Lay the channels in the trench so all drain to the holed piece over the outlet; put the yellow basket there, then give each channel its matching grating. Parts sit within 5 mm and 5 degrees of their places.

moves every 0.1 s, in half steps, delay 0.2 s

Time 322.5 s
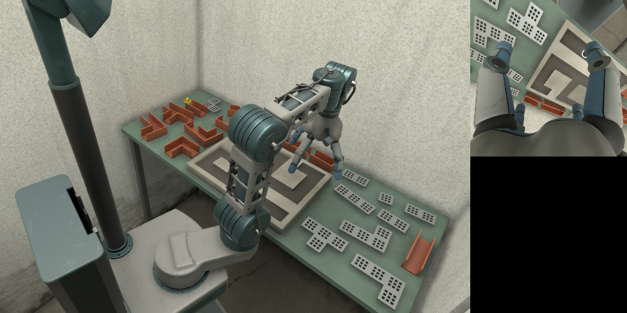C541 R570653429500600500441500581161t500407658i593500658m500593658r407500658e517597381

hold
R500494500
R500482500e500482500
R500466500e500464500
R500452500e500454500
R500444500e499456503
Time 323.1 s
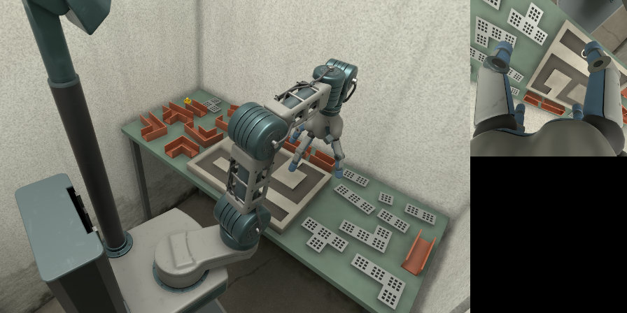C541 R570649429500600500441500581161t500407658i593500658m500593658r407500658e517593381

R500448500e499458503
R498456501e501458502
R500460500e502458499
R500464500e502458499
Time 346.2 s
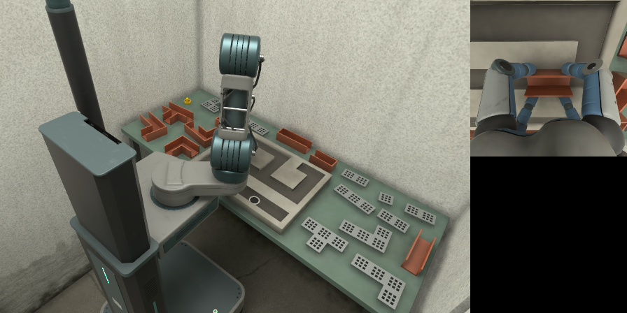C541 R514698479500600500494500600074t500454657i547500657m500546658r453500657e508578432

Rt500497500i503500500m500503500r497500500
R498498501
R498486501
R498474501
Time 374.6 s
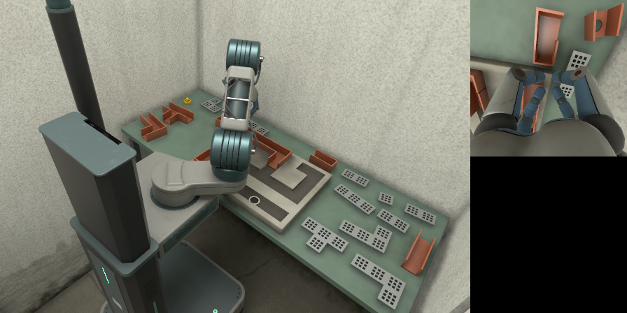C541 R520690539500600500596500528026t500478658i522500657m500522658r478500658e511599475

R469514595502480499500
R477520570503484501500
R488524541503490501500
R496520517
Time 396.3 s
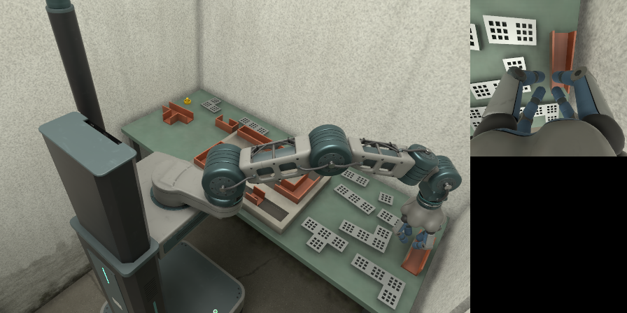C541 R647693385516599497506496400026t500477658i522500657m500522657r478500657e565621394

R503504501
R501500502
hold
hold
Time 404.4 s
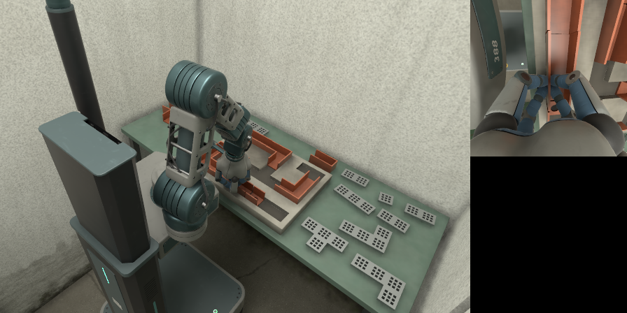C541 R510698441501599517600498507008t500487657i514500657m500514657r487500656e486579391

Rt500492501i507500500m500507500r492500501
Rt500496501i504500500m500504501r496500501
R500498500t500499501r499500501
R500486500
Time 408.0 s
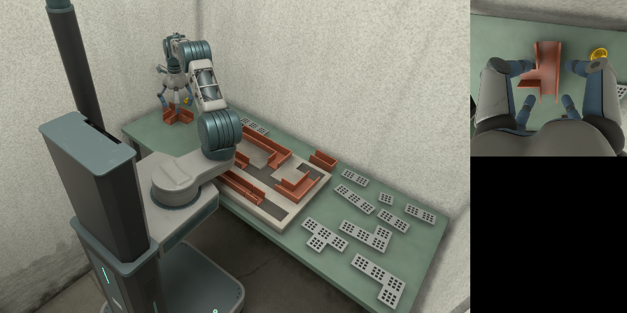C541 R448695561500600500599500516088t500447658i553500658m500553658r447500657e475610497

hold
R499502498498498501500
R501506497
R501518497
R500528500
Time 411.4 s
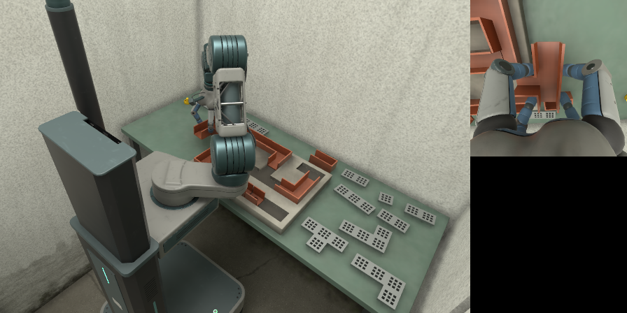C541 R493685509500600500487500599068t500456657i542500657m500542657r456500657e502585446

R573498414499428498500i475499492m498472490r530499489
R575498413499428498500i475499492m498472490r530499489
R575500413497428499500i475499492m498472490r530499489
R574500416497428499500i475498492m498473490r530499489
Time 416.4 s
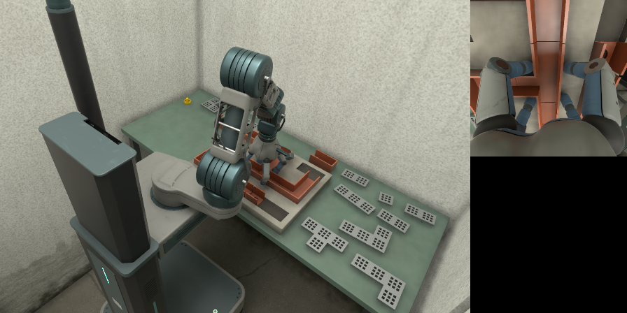C541 R537698458500600501400500494085t500448657i551500657m500551657r449500657e512580415

R500486500
R498474501
R497464507
R492462517t500506500i494500500m500494500r506500500
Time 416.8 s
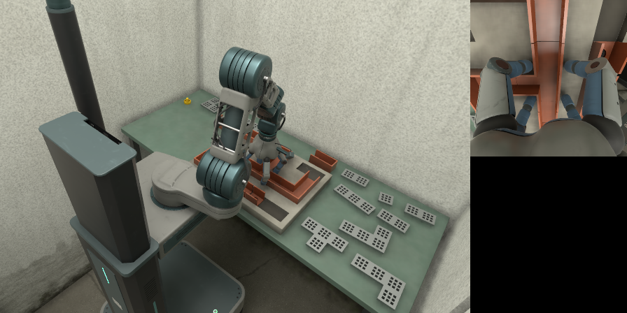C541 R537696458500600501400500494086t500448658i552500658m500552658r448500658e510580413

R481474544t500512500i488500500m500488500r512500500
R469490570t500512500i488500500m500487500r513500500
R460500593t500512500i487500500m500487500r513500500
R455500606498498501500t500512500i487500500m500487500r513500500
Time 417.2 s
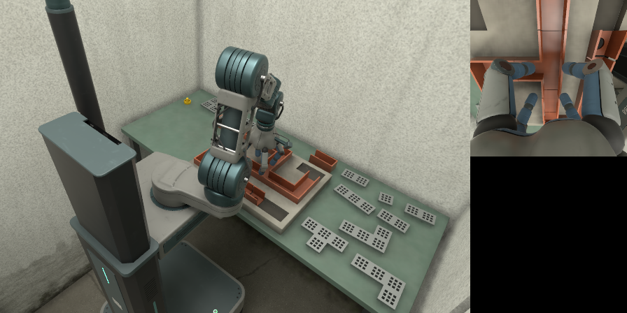C541 R533690466500600501400500494066t500458658i542500658m500543658r458500658e509579415

R451500611t500512500i487500500m500487500r513500500
R451500611t500512500i488500500m500487500r512500500
R452500610t500506498i491500497m500491497r509500497
R452500610t500504500i495500500m500495500r505500500e496526582
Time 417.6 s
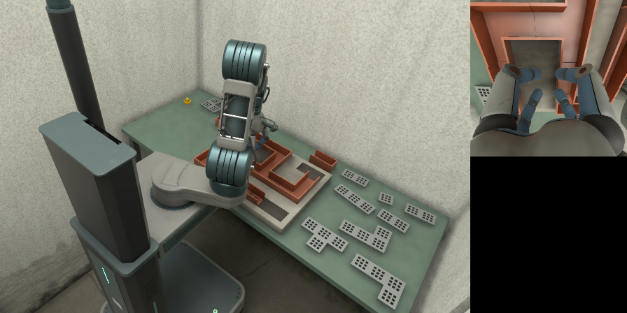C541 R523690489500600500400500493036t500473658i527500658m500527658r473500658e511581433

R451502611t500506498i490500496m500490496r511500496e492528579
R451500608t500501501i499500501m500500501r501500501e487530587
R449500609502498499500t500506497i491500496m500491496r509500496e483528587
R451502608t500498501i504500502m500504502r496500502
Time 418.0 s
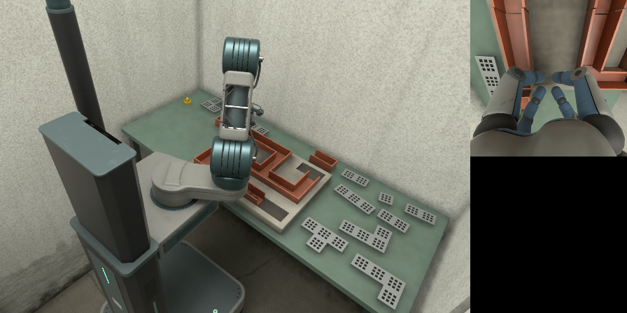C541 R513690513500600500400500493021t500479656i519500656m500519656r482500656e509587452

R456508598501498502500
R465516582
R478524555
R487524528
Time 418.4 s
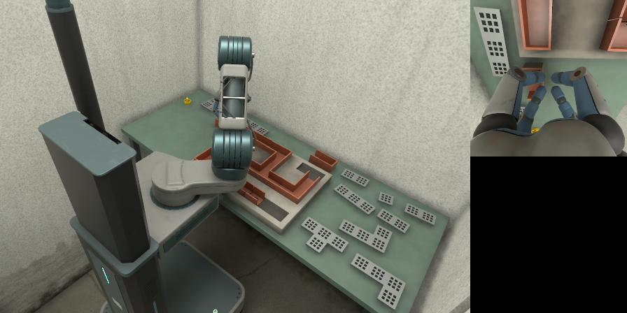C541 R503692534499600499400499491026t500478657i522500657m500522657r479500657e505594470

R495514508
R501504502502500499500
R502500499
hold
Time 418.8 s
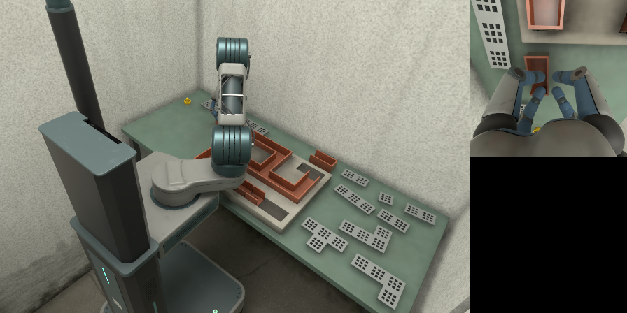C541 R502695537500600500400500491027t500477657i523500658m500522658r478500658e504596474

hold
R500504500
R500508500
R500518500
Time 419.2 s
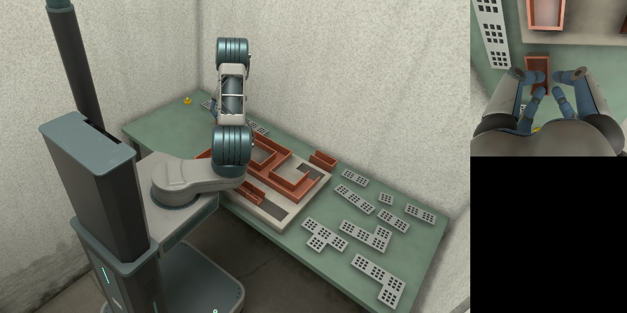C541 R502695537500600500400500491027t500477657i523500658m500522658r478500658e504596473

R500526500
R500528500
R500526500
R502518499
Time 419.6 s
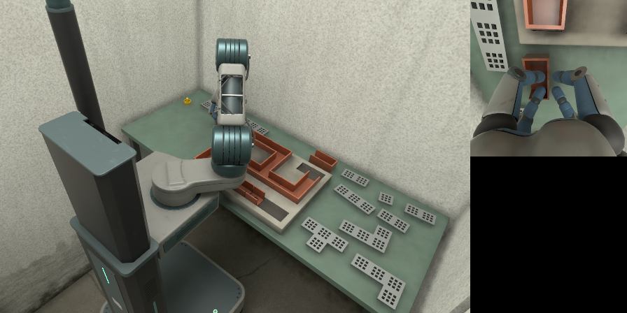C541 R502700537500600500400500491027t500477657i523500658m500522658r478500658e504598475

R500510500t500505500i495500500m500495500r505500500
hold
R500500500t500505500i495500500m500494500r506500500
Rt500505500i495500500m500494500r506500500
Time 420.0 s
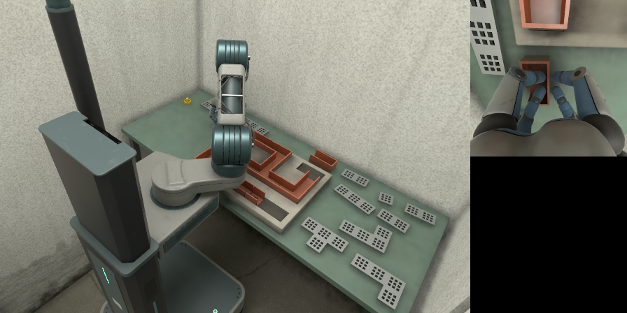C541 R502703537500600500400500491020t500481657i519500658m500519658r481500658e504599476

Rt500505500i495500500m500494500r506500500
Rt500505500i495500500m500494500r506500500
Rt500500499i494500500m500499500r501500500
Rt500510494i484500491m500483490r517500490
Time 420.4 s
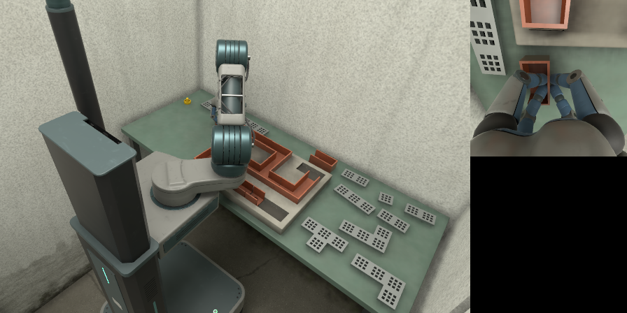C541 R502703537500600500400500491010t500486658i515500658m500514659r486500659e504599476

Rt500521487i469500478m500468477r533500477
Rt500528480i460500465m500458465r542500464
R500498500t500527481i462500467m500460466r541500465
R500486500t500526482m500461467r540500466
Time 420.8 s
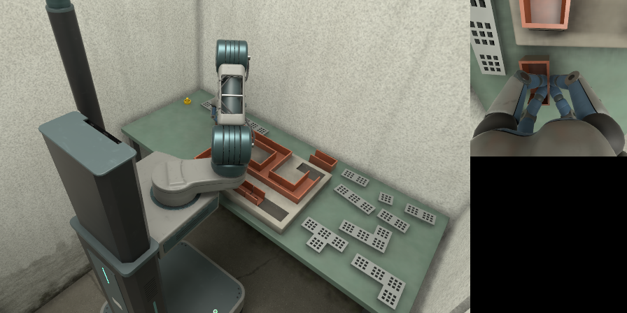C541 R502703537500600500400500491005t500488656i511500657m500512657r489500657e504599476

R500472500
R505448497500504500500
R512430492500512500500
R527428480500532500500
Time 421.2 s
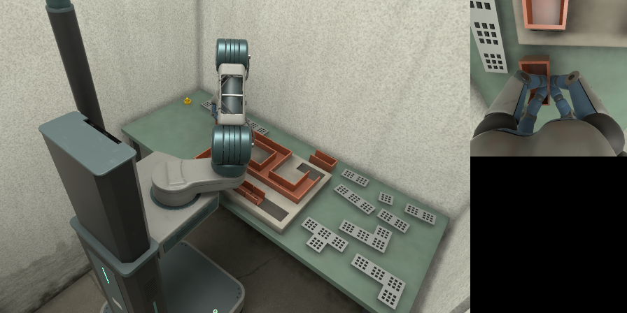C541 R502697537500600500400500492004t500488656i511500657m500511657r489500657e504596474

R542440465500550500500
R559464455500562500500
R567486449498568501500
R569498445498572501500e528494455
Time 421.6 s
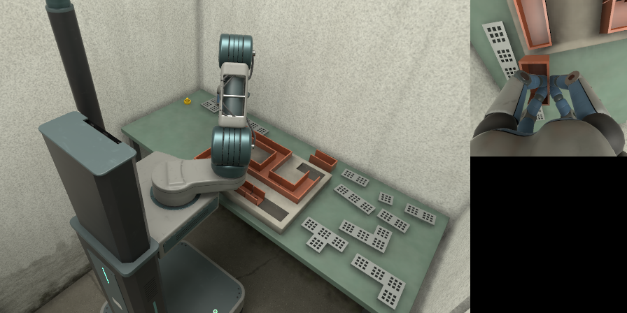C541 R510685531500600501403500525004t500488656i511500657m500511657r489500657e508590464

R569500445498572501500
R569498445497570499500
R568498446497570499500
R568500446499572498500
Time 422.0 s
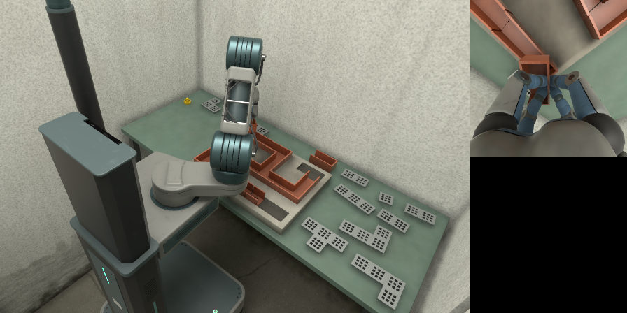C541 R525685519499600500429500570004t500488656i511500657m500511657r489500657e514588455

R569500445499572498500
R569500445498570501500
R570500447498570501500
R569498445499570498500t500525483m499461467
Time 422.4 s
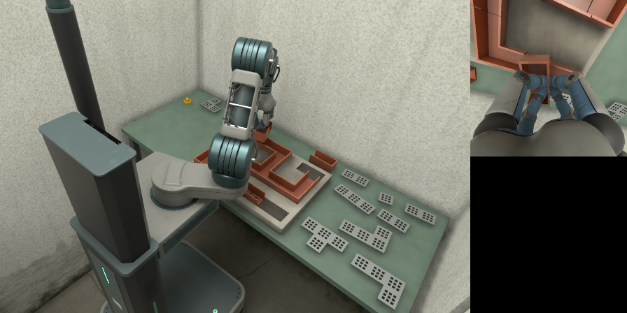C541 R540685507499600499474500597004t500488656i511500657m500511657r489500657e518587447

R569498445499570498500
R570500447499572498500
R570500447497572499500e524508470
R569500445497570499500e525508472
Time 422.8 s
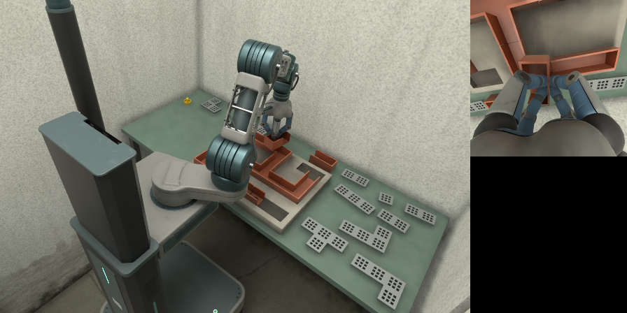C541 R555685496499600499526501597004t500488656i511500657m500511657r489500657e523586441

R569498445499570498500
R569500448499572498500
R568500446499572498500
R568498444499570498500
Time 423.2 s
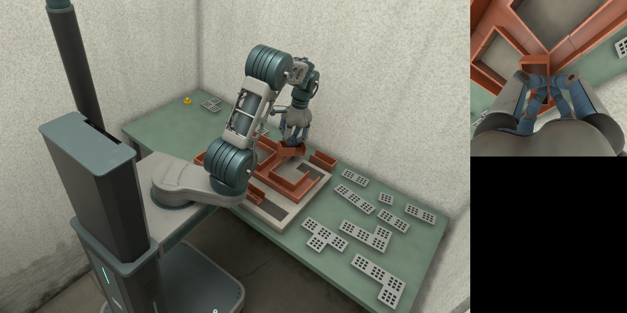C541 R570685485499600499571502570004t500488656i511500657m500511657r489500657e529587436

R568498446499570498500
R561500455499566498500
R551500462499558498500
R533504474499538498500
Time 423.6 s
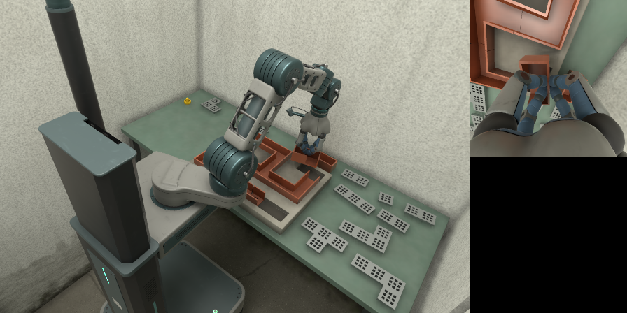C541 R584685473499600498597502526004t500488656i511500657m500511657r489500657e534589433

R517508486500520500500
R507506496500508500500t500524484m499461467r540500465
Rm499461467
Rm499461467
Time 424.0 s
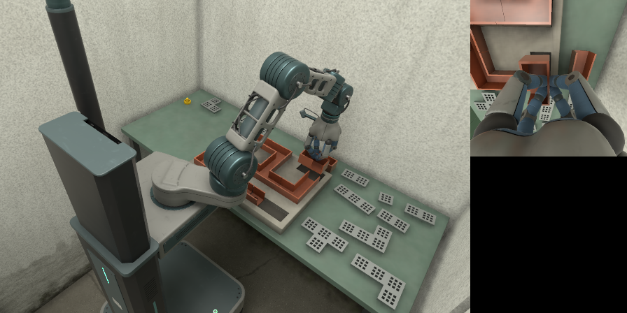C541 R589686469499600498600502507004t500488656i511500657m500511657r489500657e537590432

Rm499461467
Ri462500467m499461467
Rm498461467
Rm498461467
Rm498461467
Rm498461467
R500500500500502500500t499524484m498461467
R502504499499504498500t499524484m498461467
R502508499499504498500t499524484m498461467
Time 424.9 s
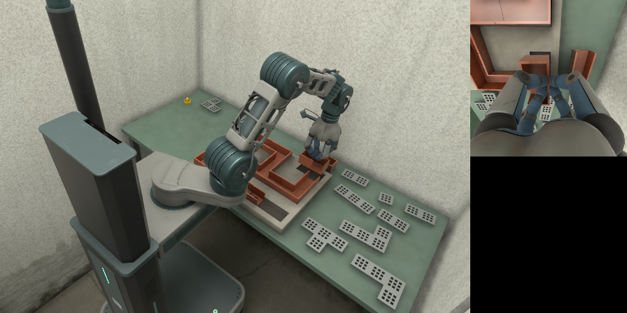C541 R589686469499600498600501507004t500488656i511500657m500511657r489500657e537590432

R500512500499502498500t499524484m498461467
R500516500t499524484m498461467
R500520500t499524484m498461467
R500524500t499524484m498461467
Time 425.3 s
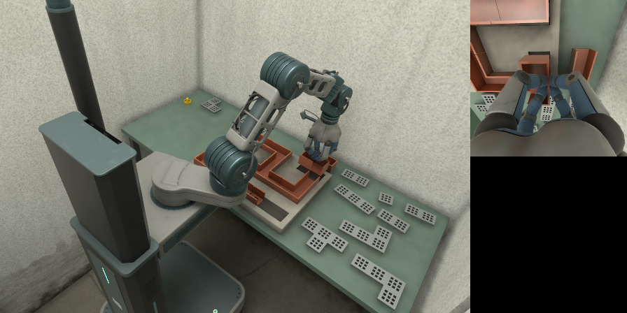C541 R589688469500600498600500504004t500488656i511500657m500511657r489500657e537590433

R499526498m498461467
R500526500m498461467
R500524500t499524485m498461467
R500520500t499524485m498461467
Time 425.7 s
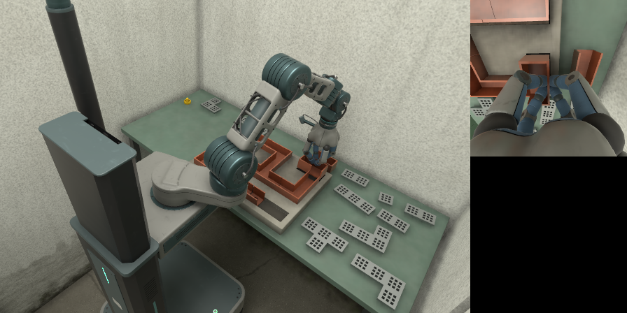C541 R589693469500600498600500505004t500488656i511500657m500511657r489500657e539592434

R500516500t499524485m498461467
R500510500t499524484m498461467
R500506500t499524484m498461467
Rm498461467
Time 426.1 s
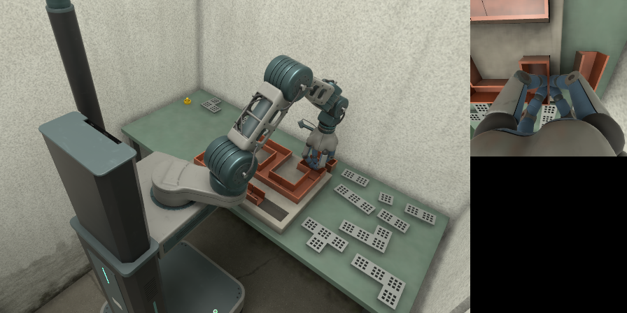C541 R589698469500600498600500505004t500488656i511500657m500511657r489500657e540593435

Rm498461467
R500502500t499524485m498461467
Rt499524485m498461467
Rt499524485m498461467
Rt499524485m498461467
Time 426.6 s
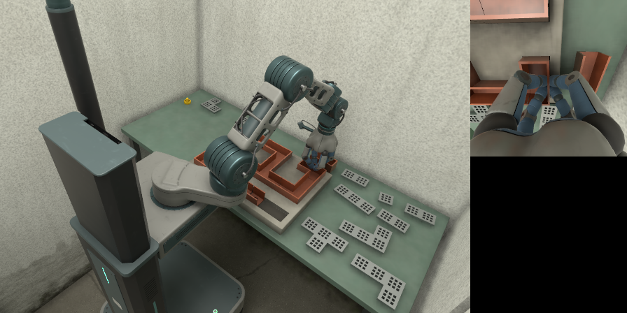C541 R589698469500600498600500505006t500487656i512500657m500512657r488500657e541593435

Rt499524485m498461467
Rt499518489i469499476m498469477r533499475
Rt500506497i489500494m499488494r512500494
Rt500499500i501500500m500501500r499500500
Rt500497500i503500500m500503500r497500500
Rt500495499i504500499m500505499r496500499
Rt500493500i508500499m500508499r492500499
Rt500492501i508500500m500508500r492500500
Rt500497502i505500501m500504501r495500501
R500498500t500500501r499500501
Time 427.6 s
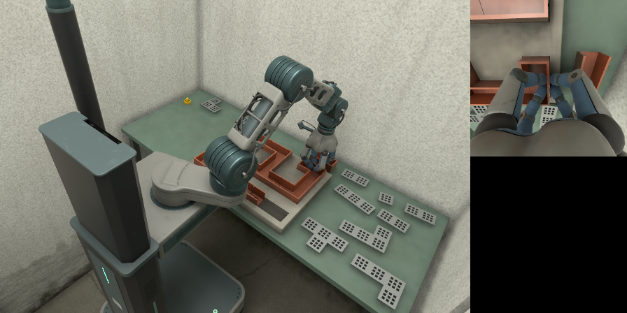C541 R589699469500600498600500505020t500481656i518500656m500519656r482500657e541594435

R500486500
R500472500i499500500r501500500
R503462505e491494489
R512460514t500494500i506500500m500506500r494500500
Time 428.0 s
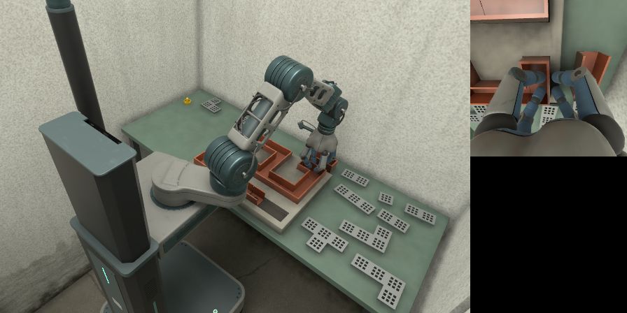C541 R589697469500600498600500505024t500479657i522500657m500521658r479500658e540592435

R527474535503502501500t500482500i518500500m500518500r482500500
R542492554t500472500i529500500m500528500r471500500
R549510561t500475500i526500500m500526500r474500500
R549518557500502500500
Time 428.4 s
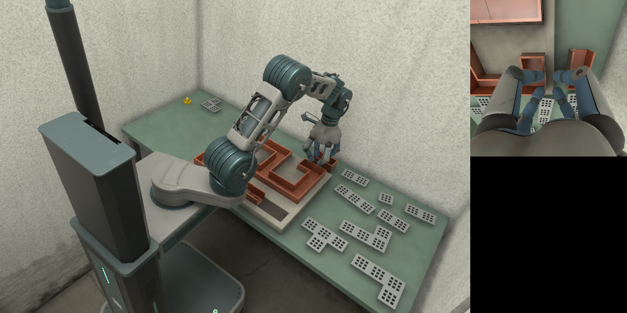C541 R593690474500600499600500504047t500467658i532500657m500532658r468500658e542595438

R533522540502502499500
R520524523
R508516509
hold
